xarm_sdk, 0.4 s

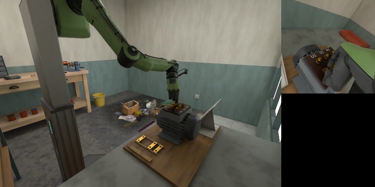R 335 -541 189, -1 -15 -99, -86 -51 9, 2, tips 18 35 105, 18 59 108, 6 45 62, -10 43 56. Base. Camera -271 -861 469, 68 66 -32, 70 -72 -1
arm.set_servo_cartesian([334.7, -541.0, 189.2, 174.9, -7.0, -58.8])
arm.set_gripper_position(19)
arm.move_thumb(17.6, 34.6, 105.2)
arm.move_index(18.5, 58.6, 107.5)
arm.move_middle(6.3, 45.0, 62.4)
arm.move_ring(-10.0, 42.6, 55.7)
base.move(0.0, 0.0, 0.0)

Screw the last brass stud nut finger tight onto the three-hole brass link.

arm.set_servo_cartesian([336.0, -542.3, 189.1, 174.9, -8.3, -62.4])
arm.set_gripper_position(34)
arm.move_thumb(17.4, 32.6, 105.3)
arm.move_index(18.3, 59.6, 107.6)
arm.move_middle(6.3, 45.0, 62.3)
arm.move_ring(-10.0, 42.6, 55.6)
